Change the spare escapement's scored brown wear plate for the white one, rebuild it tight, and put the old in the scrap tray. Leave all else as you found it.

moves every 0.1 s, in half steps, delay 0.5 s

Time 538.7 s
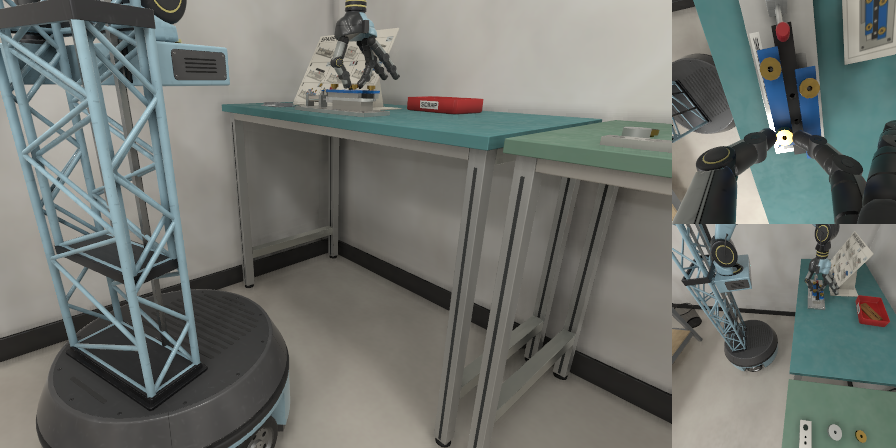C520 R514501556499600501594501535020t500478676i530625657m500522679r470627655e432353539

R498502498500602500500m500496498
R498502498500600500500t500503501m500495497e472536557
R500502500498600500500t500505500m500493496
R500502500498600500500t500507499m500491496
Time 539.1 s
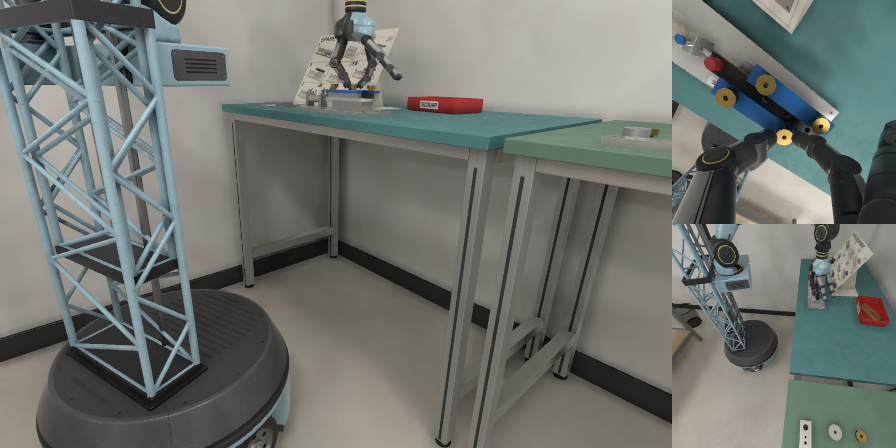C520 R514501556500600500593500463019t500479675i530625657m500520679r470627655e427357548

R500502500500598500500t500509497m500490496
R500502498500596500500e476546551
R500504498500596500500
R500504498498596500500t500502498m500498501
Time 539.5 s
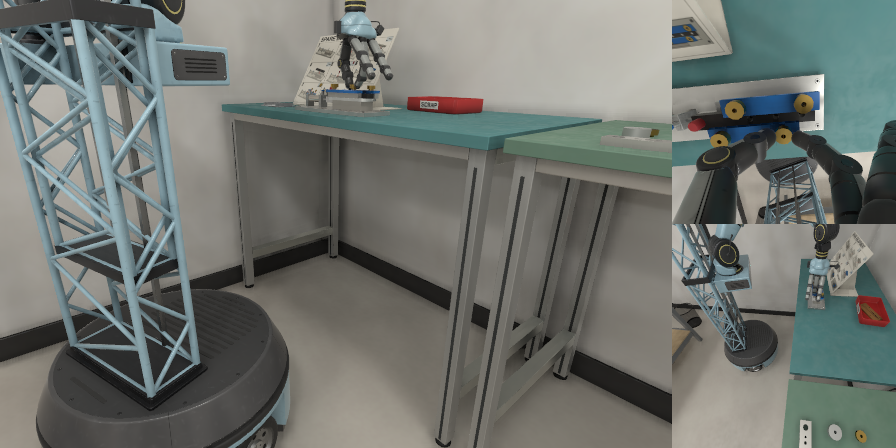C520 R514501555500600501535501406020t500477677i530625657m500520678r470627655e420365561

R500504496500594500500t500503497m500497502
R500504498500582500500t500504496m500496502e486548542
R500502498500548500500t500507496m500494501
R500502498498516502500t500509496m500493499
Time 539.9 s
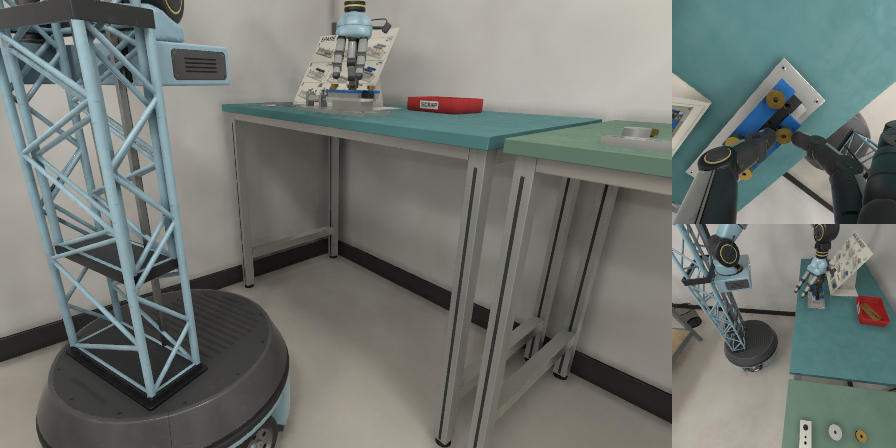C520 R514501556501600501465501406019t500478677i530625657m500520677r470627655e414374571

R500502498500502502500t500510497m500492497
R500502498
Rt500501501i500501499m500499499
Rt500499500m500499500
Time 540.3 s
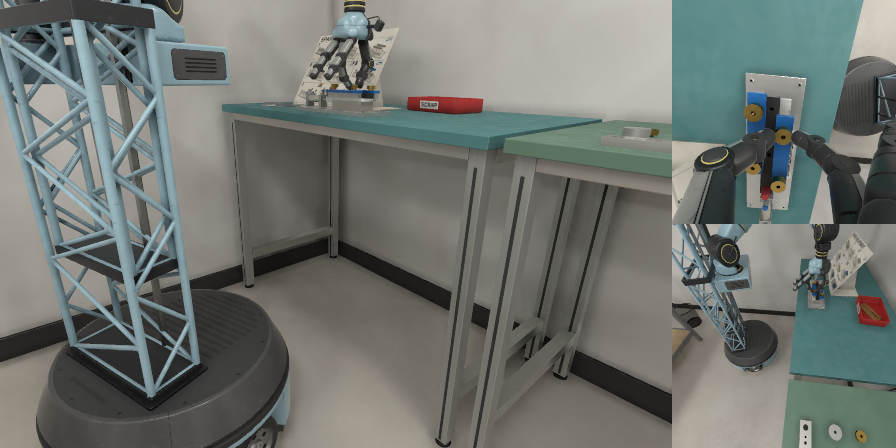C520 R514501556501600500422501438020t500477675i530625657m500520680r470627655e412381578

Ri500501500m500500501
Rt500499499i500501500
R500500498500496500500m500501500
R500498498500484500500t500499500
R500496500500464500500t500496500m500504499
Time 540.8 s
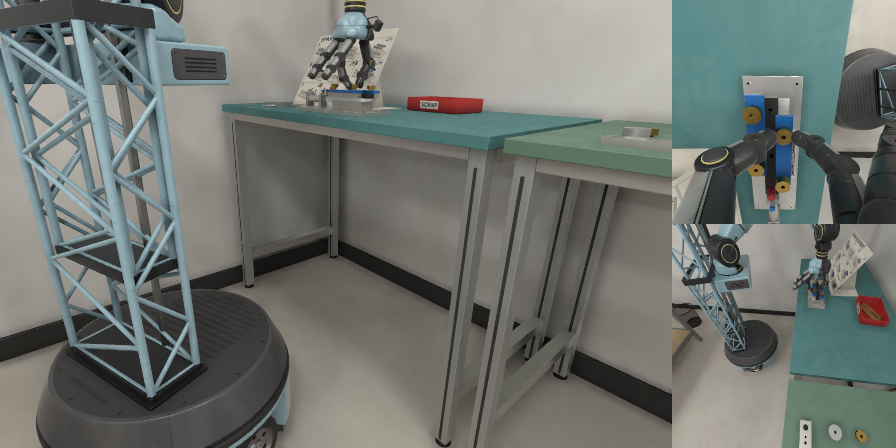C520 R514501556500600500420500440020t500477676i530625657m500520680r470627655e412383579

R500494500500438500500t500493500i500501499m500506499r500499501
R500494500500416500500t500493500m500506498e512458460
R500496500500406500500t500496500m500503498
R500498502500404500500t500499501r500499501
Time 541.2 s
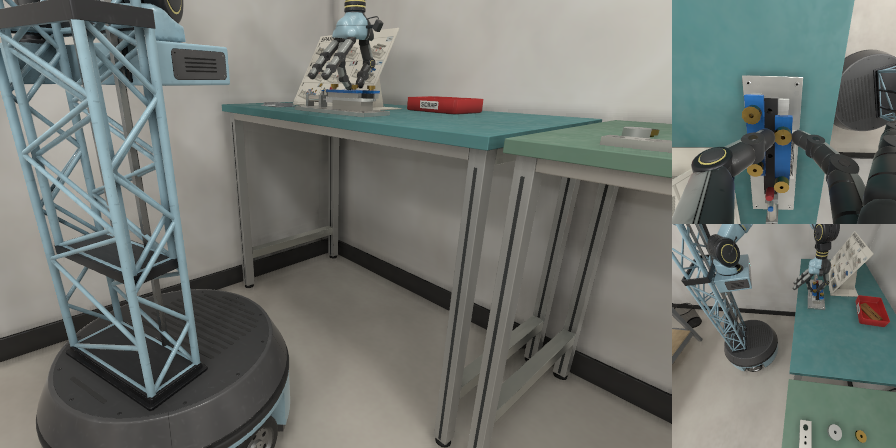C520 R514501556500600500422500438022t500476675i530625657m500521681r470627655e412383579

R500498500500404500500t500502501m500499500
R500498500500404500500i500502498m500499500r500499501e520458453
R500500500500402500500t500503500
R500500502500402500500
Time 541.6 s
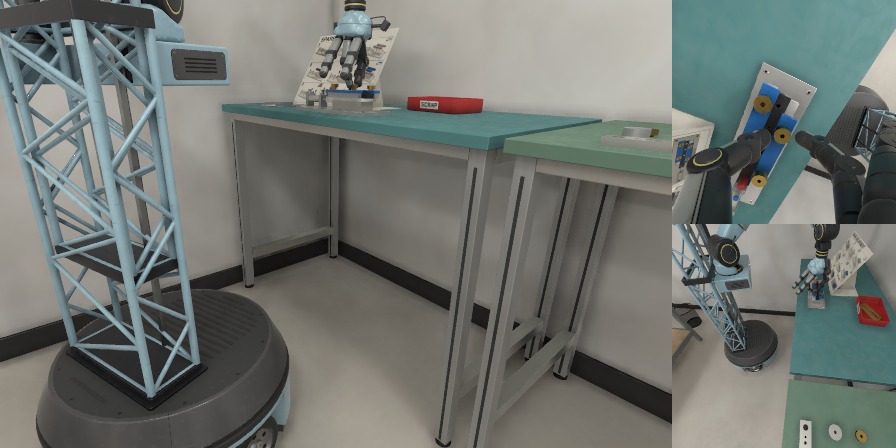C520 R514500555500600500460500408033t500470675i530623659m500526679r470626656e414376573

R500498500500402500500i500503497
R500498500500400500500e524468453
R500500500500398500500t500501500
R500500500500398500500
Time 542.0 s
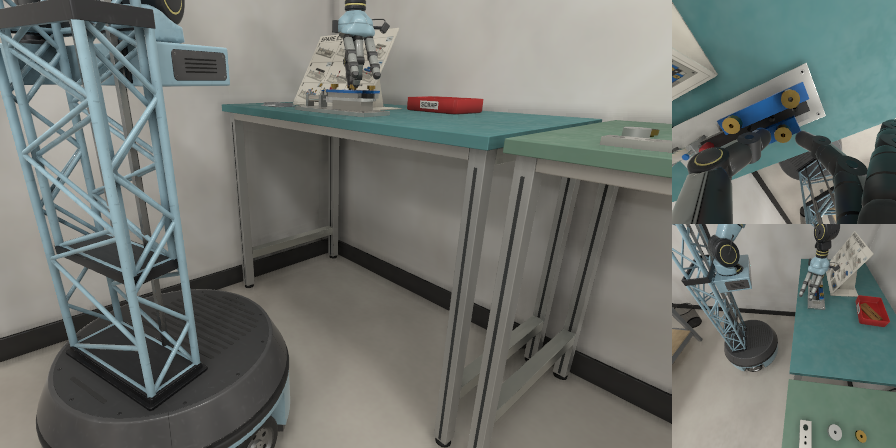C520 R514500556500600500529500404032t500470676i530623659m500526678r470625656e418366563

R500498498500398500500
R500498500500398500500e524480455
R500500500500398500500
R500500500500400500500
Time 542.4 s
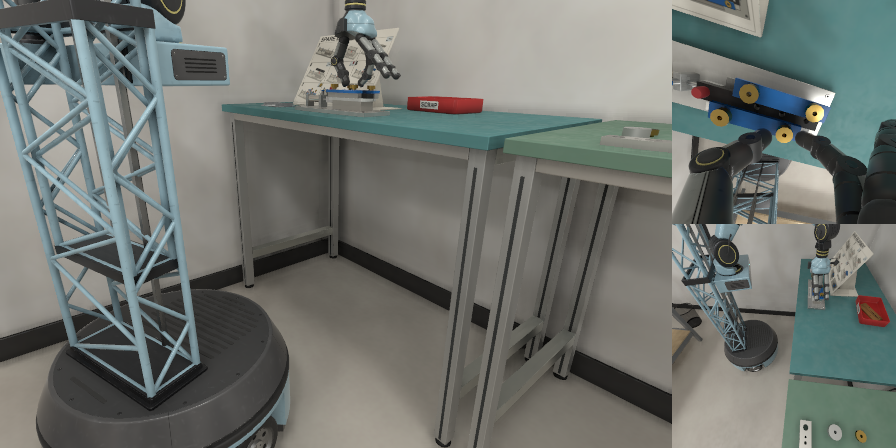C520 R514500556500600500590500456031t500472676i530622659m500525678r470625657e425358550

R498498498500402502500e521486465
R500498500500402502500
R500500502500402500500
R500500500500402500500
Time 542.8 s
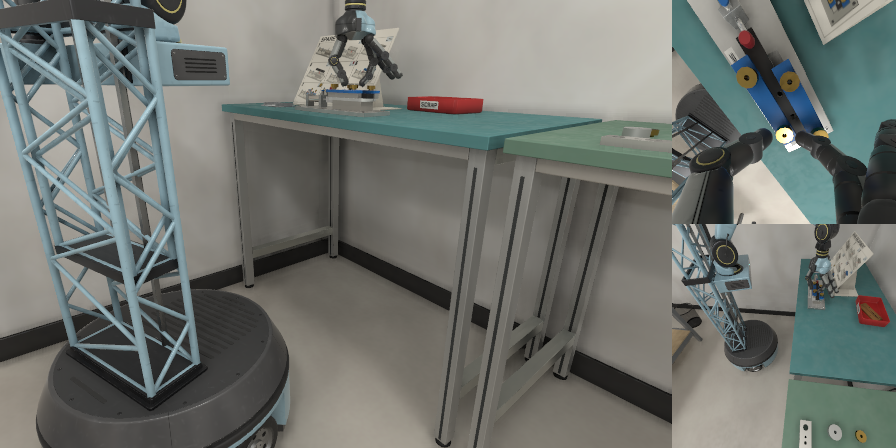C520 R514500556500600500596500529030t500472676i530622659m500525678r470625657e430353540

R500500498500400500500
R500500500500400500500e517492471
R500500500500402500500
R498500500500402500500
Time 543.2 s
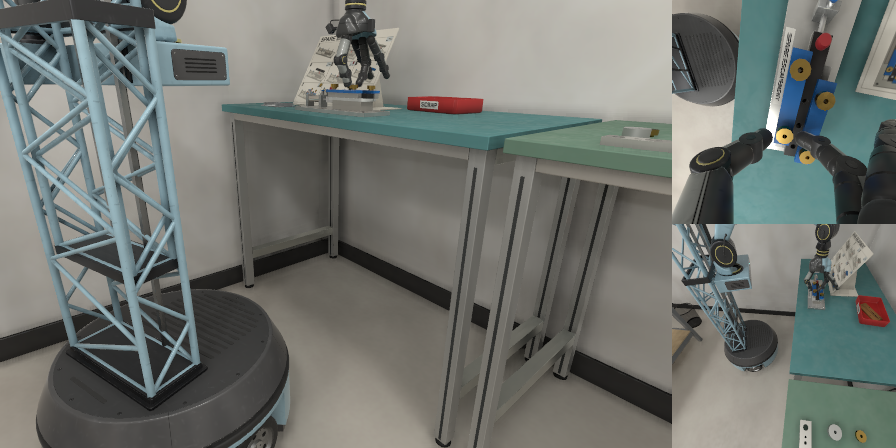C520 R514500556500600500553500585030t500472676i530622659m500525678r470625657e435350532

R500504500500402500500
R502508500500404500500
R502506500500434500500
R500502500500472500500
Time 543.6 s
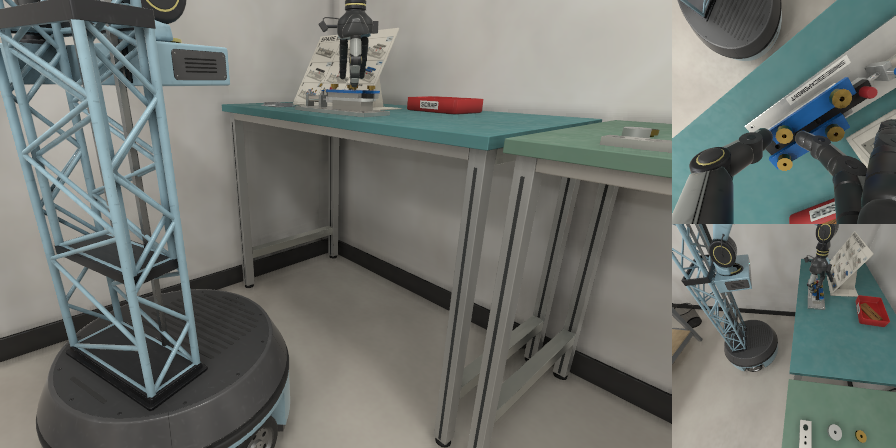C520 R514500555500600499492501600030t500472676i530622659m500525678r470625657e438349527

hold
hold
Rt500507500i500504496m500493500r500502499
Rm500491500
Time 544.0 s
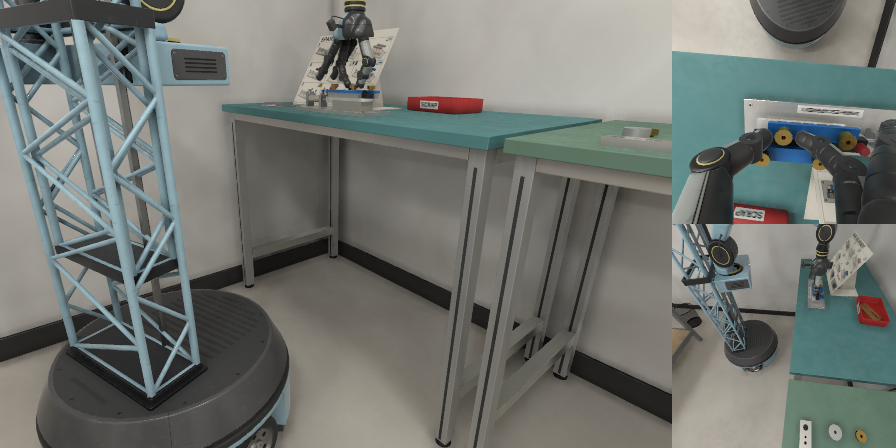C520 R514501555500600499430501571030t500472676i530622659m500525678r470625657e442348521

hold
Ri500504496
Rt500505500m500493499
Rt500507499m500490498
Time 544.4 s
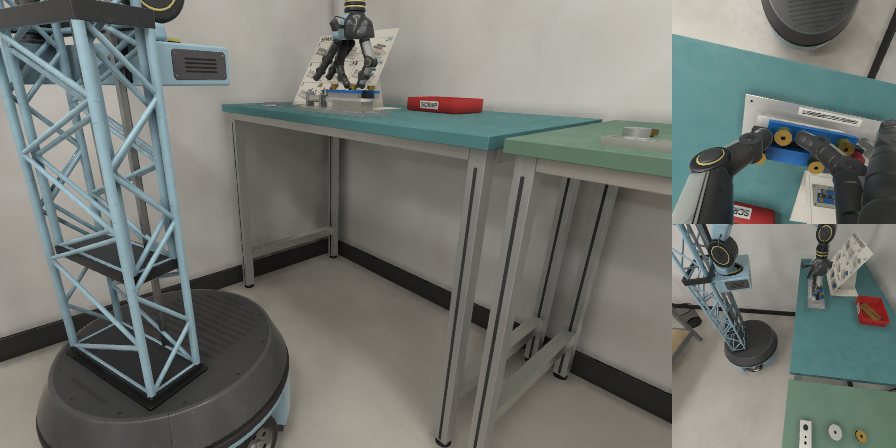C520 R514501555500600499426501567028t500473676i530622659m500524678r470625656e443348520

Rt500509498m500488496
Rt500510497m500486495
Rt500511495m500484493
Rt500512494
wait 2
R500500500500540500500e491504516
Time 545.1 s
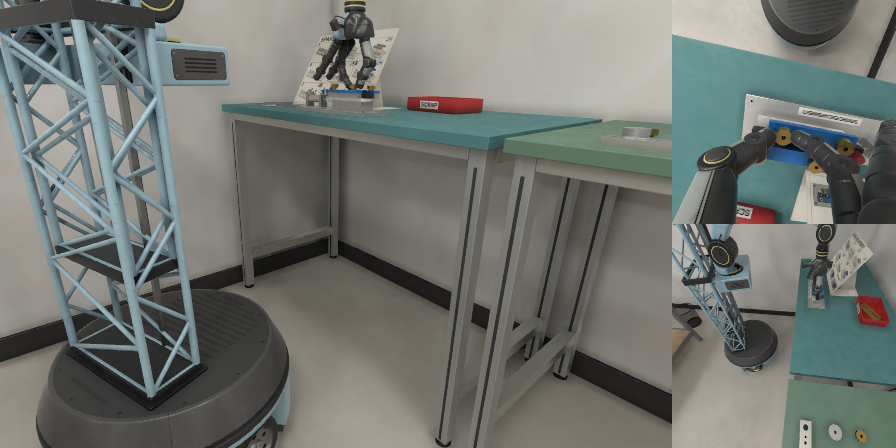C520 R514501555500600499426501567017t500478676i530623659m500519679r470625656e443348520

R500500500500580500500
R500500500500600500500
R500500500502600500500
R500500500500600500500e481506533
R500500500500600500500
R500500500500598500500
R500500498500598500500e479510535
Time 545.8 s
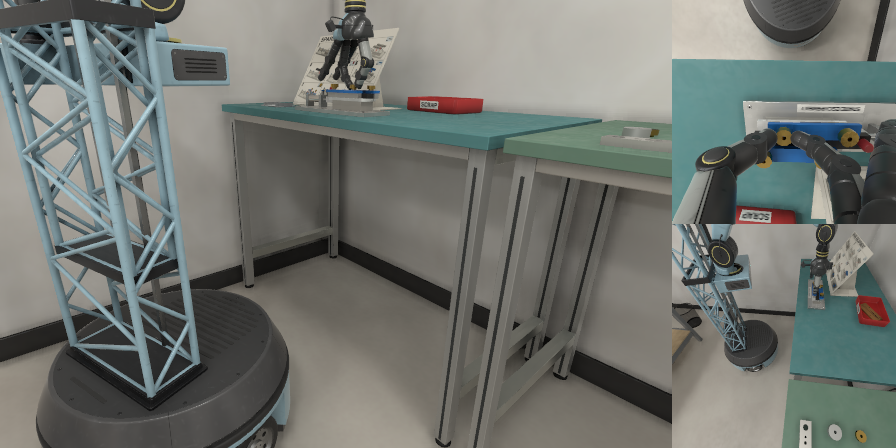C520 R514501555500600499455501589017t500479675i530623659m500519679r470625656e441349524

R500502500500600500500
R500500500500600500500t500500501m500496499
R500500498500598500500t500500502m500493499e476514539
R500502498500598500500m500490498
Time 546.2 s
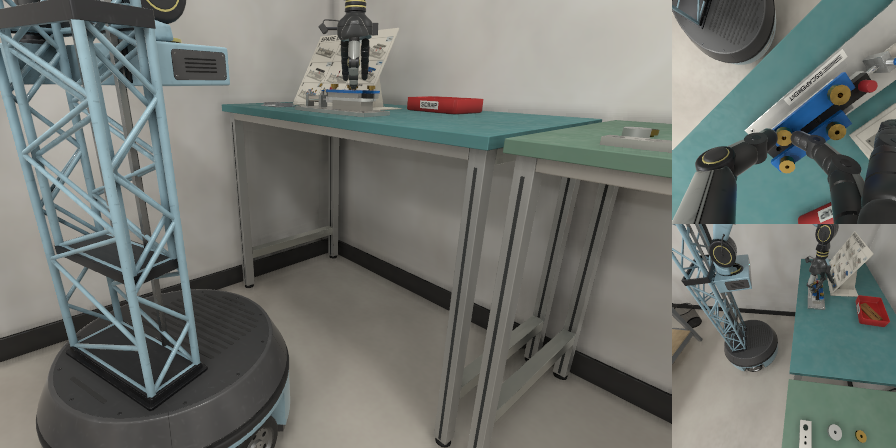C520 R514501556500600500527500596017t500479675i530623659m500519679r470625656e437350531

R498502500500600500500t500502502m500487496
R498502498500602500500t500503500m500484494
R498502498500604500500t500505499m500483493e472526551
R496502500500604500500
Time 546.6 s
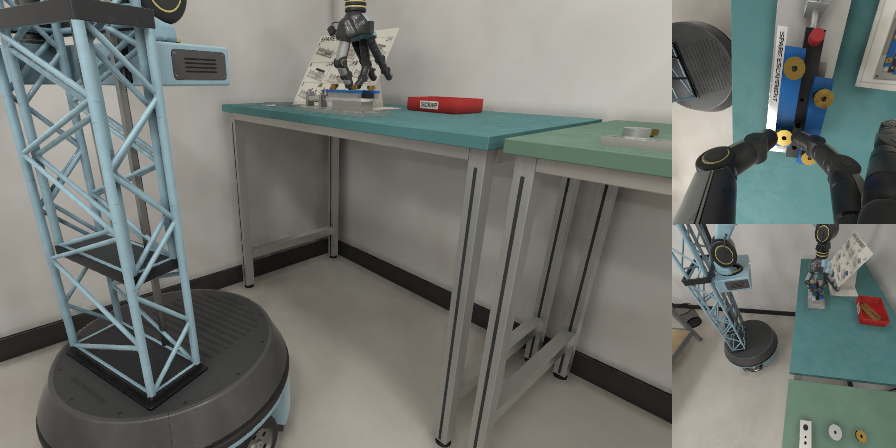C520 R514501556500600500579500562018t500479675i530623659m500520679r470625656e434352536

R496502500500602500500
R496504500500600500500t500504496m500497498
R496504500500600500500t500505495m500495498e472538557
R498502500498600500500t500507493m500493497
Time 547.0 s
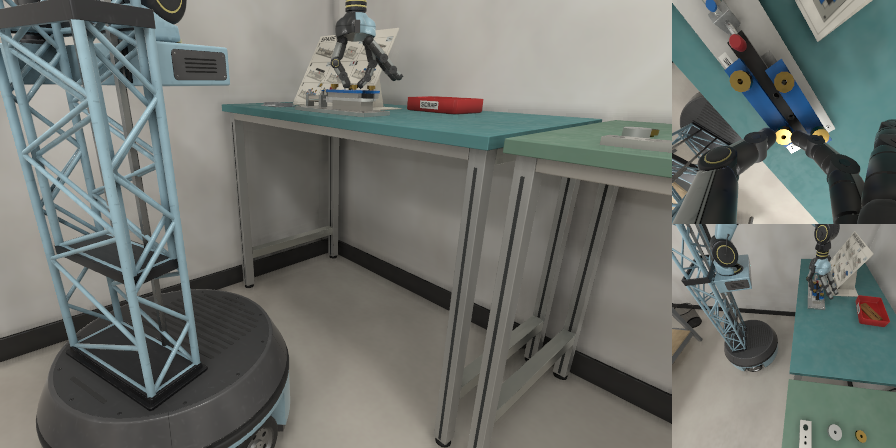C520 R515501556500600501599500484019t500477678i530623659m500519679r470625656e427357548

R498502500498598500500t500508493m500490496
R498500500500598500500t500509495m500487495
R500502500502596500500t500509498m500485494
R500502500500596500500e480550549
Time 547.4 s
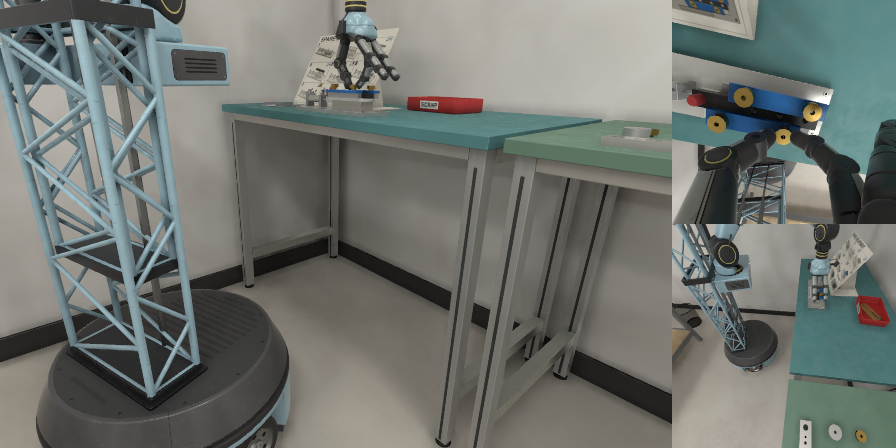C520 R514501556501600501562501421019t500477677i530623659m500519679r470625656e421363558

R500502500500594500500
R500502500500594500500t500499505m500496500e482554549
R500504500500594502500t500497507m500494500
R500504500500594502500t500499506m500492499
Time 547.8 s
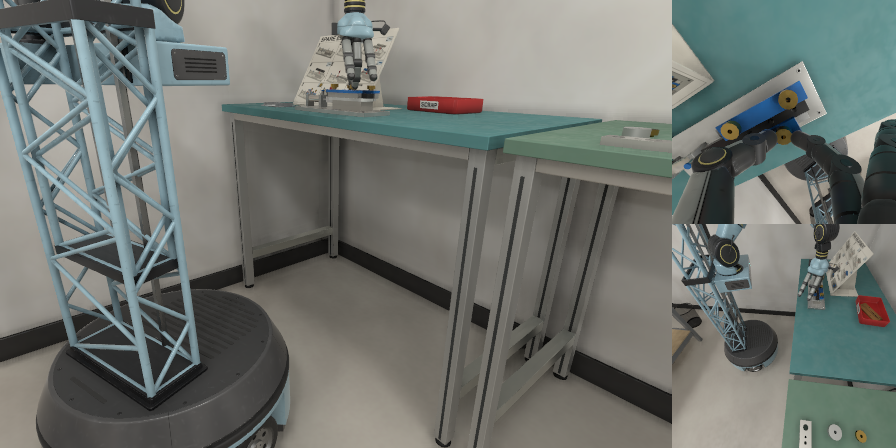C520 R514501556501600500503500400016t500480672i530623659m500519678r470625656e417369566

R500506498500586500500t500500505m500489498e489552538
R500504500500554500500t500504500m500487496
Rt500507495m500487494
hold
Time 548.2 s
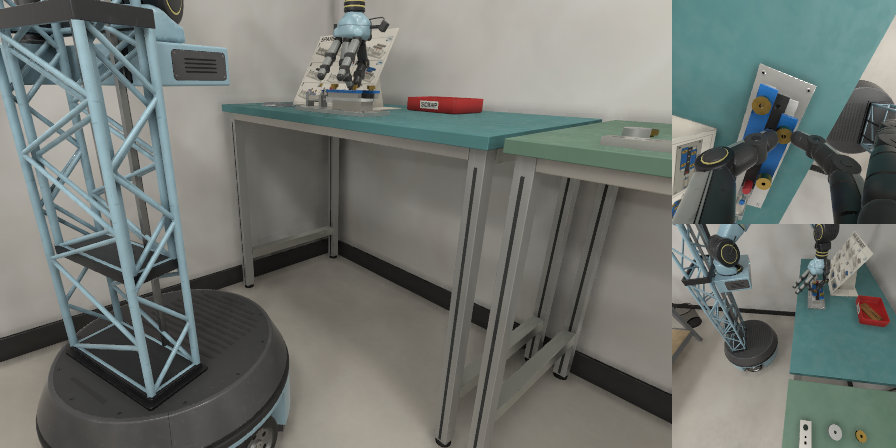C520 R514501556501600501432501427017t500479675i530623659m500519679r470625656e412382578

hold
Rt500504497i500503497m500499500
Rt500501500i500501499
Rt500500502i500501500m500500501r500501500
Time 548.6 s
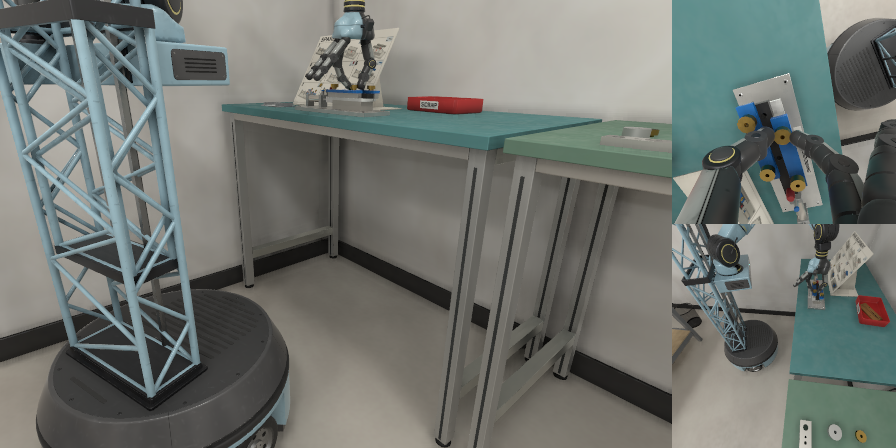C520 R514501556501600500405501467019t500475681i530623659m500517679r470625656e410388583

R500500500500498500500t500499502m500499500
R500498498500486500500t500499501i500501499m500500499
R500496498500470500500t500498500i500500501m500500499
R500496500500444500500t500496500i500501500m500502500
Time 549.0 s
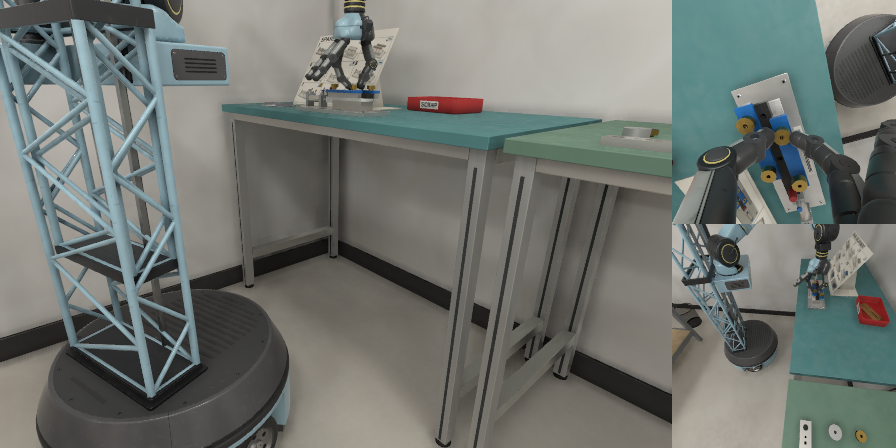C520 R514501556500600500405500468020t500476678i530623659m500518678r470625656e410389583

R500494500500420500500t500495499m500506500
R502494500500408500500t500495498i500501499m500508500r500499501e512452460
R502496500500406500500t500499497i500502498
R500500500500404500500t500501497m500502499
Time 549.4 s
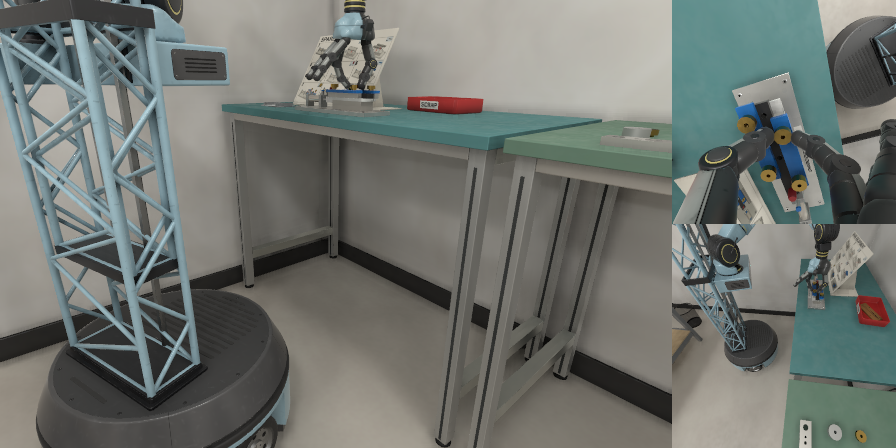C520 R514501556500600500408500462022t500474680i530623659m500520679r470626656e410387582

R500500500500404500500t500502498m500499500e518452455
R500498498500404500500t500502499
R500500500500402500500m500499500
R500498500500402500500e522458451
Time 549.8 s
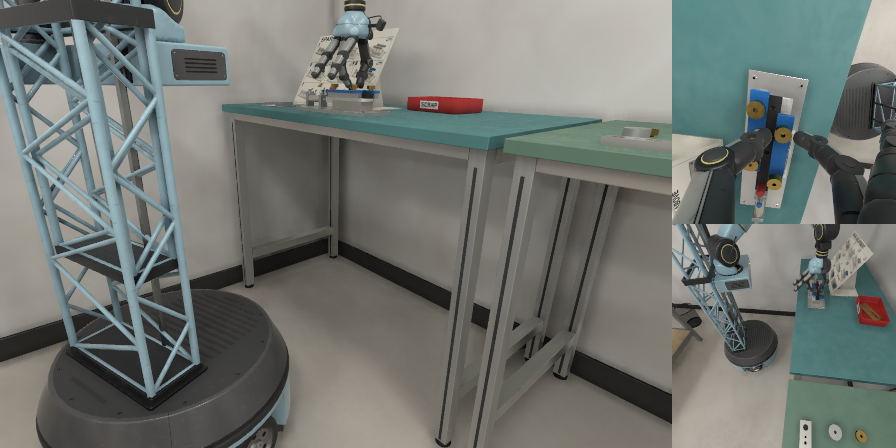C520 R514500556500600500443500418032t500470678i530623658m500525679r470626656e413377574

R500498500500400500500
R498500502500400500500
R500500498500398500500e524466449
R500498498500398500500
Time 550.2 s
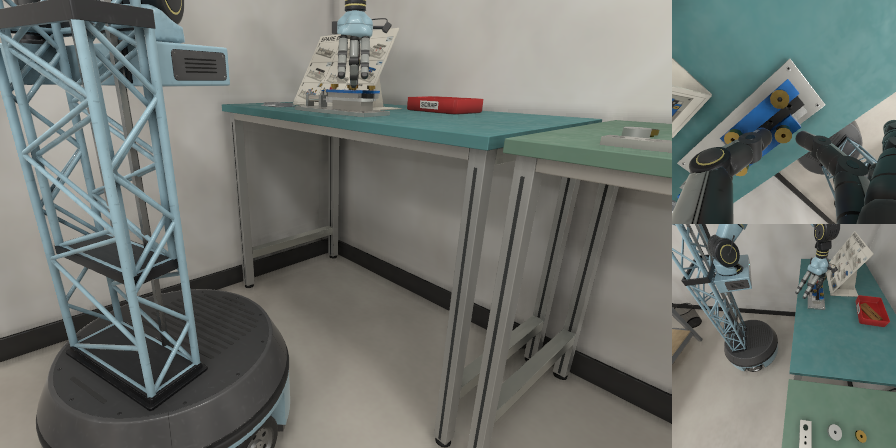C520 R514500556500600500501500400031t500471676i530624657m500526678r470625657e417370566

R500498500500398500500
R500498500500398500500
R500500500500398500500e524480457
R500500500500398500500
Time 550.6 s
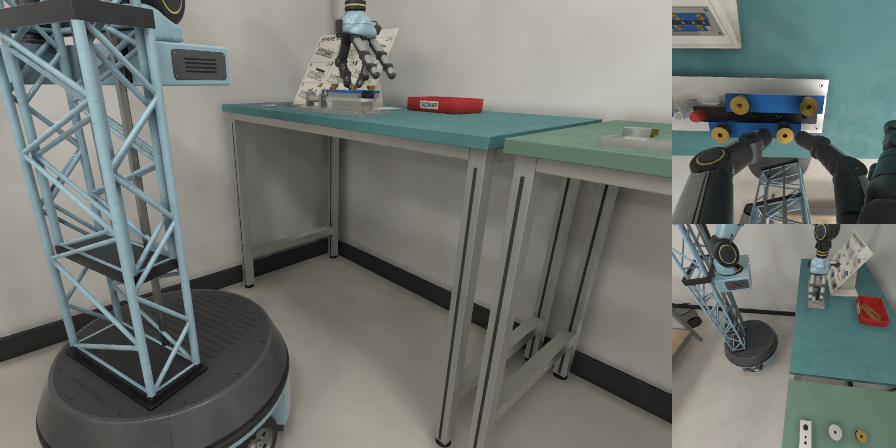C520 R514500556500600500574500433030t500472676i530624657m500525678r470625657e423359553

R500500500500398500500
R500498498500398502500
R500498500500398502500e521488465
R500500500500400500500
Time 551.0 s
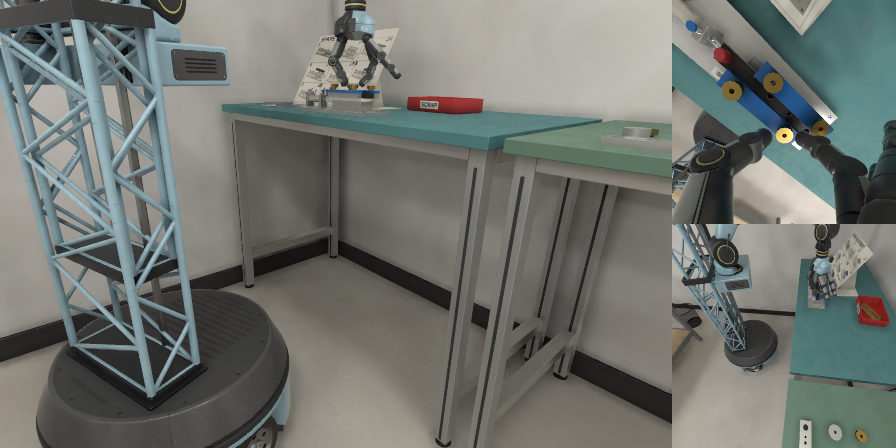C520 R514500556500600500600500502030t500472676i530624657m500525678r470625657e429354543

R500500500500400500500
R500500498500402500500
R502500500500402500500
R500500500500402500500e517494475
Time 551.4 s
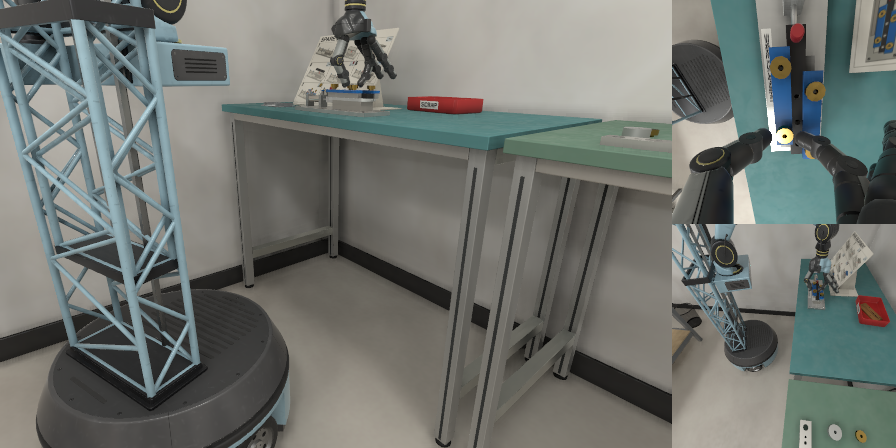C520 R514500555500600500578500562030t500472676i530624657m500525678r470625657e433351536

R500504500500402500500
R498508500500404502500
R500508500500432500500
R500502500500470500500
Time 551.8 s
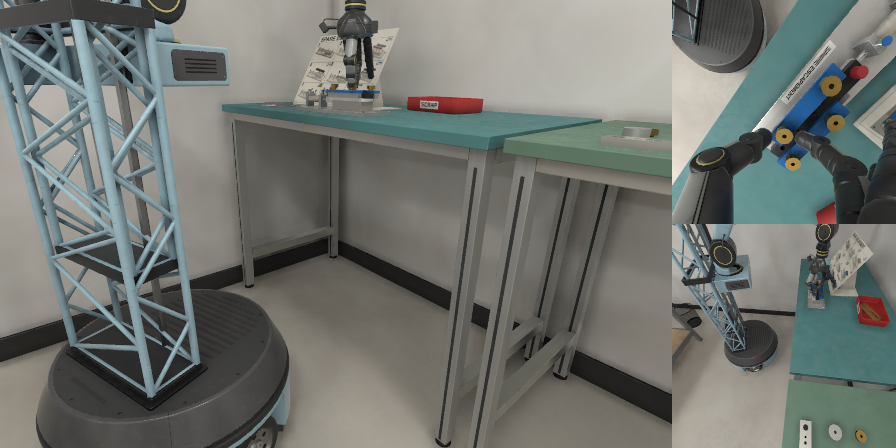C520 R514500555500600499508501600030t500472676i530624657m500525678r470625657e438349527

hold
hold
Rt500505500i500502498m500495500r500501498
Rt500507500m500491500
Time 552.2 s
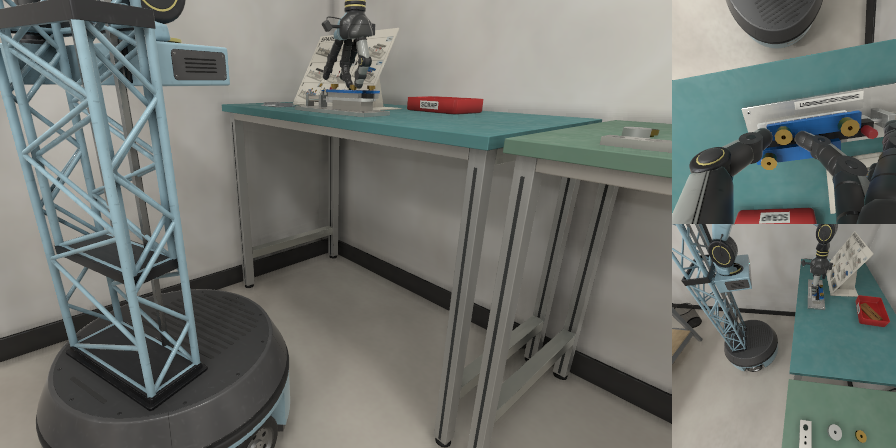C520 R514501555500600499442501581030t500472676i530624657m500525678r470625657e442348523

hold
Rr500502499
Rt500506499m500492499
Rt500509498m500489497
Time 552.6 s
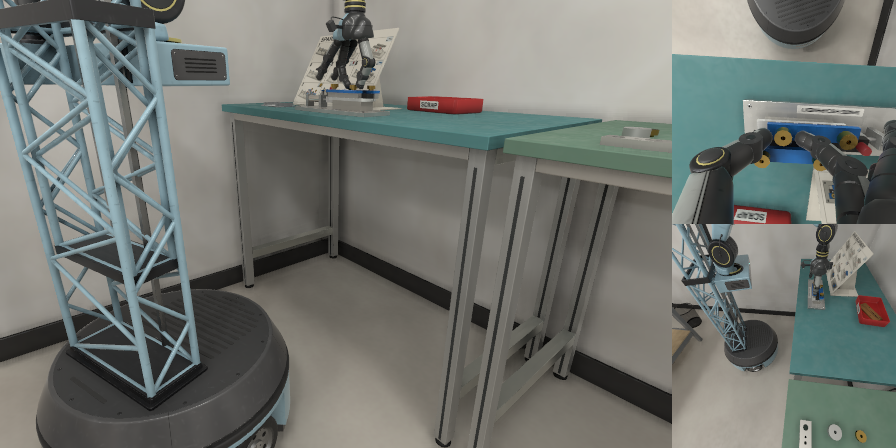C520 R514501555500600499437501578030t500472676i530624657m500525678r470625657e442348522

Rt500511497m500486496
Rt500512496m500483494
Rt500513496m500481493
Rt500514495m500480492
